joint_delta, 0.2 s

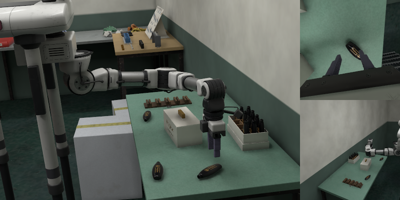R joints -16 82 82 96 98 98 -81, 699 -275 80, 0 0 -100, 5 -100 0, 53. Torso joints 644. Base. Camera 364 -1486 708, 9 94 -33, 99 -12 -6

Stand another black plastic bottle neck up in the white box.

R518487499510512499260500
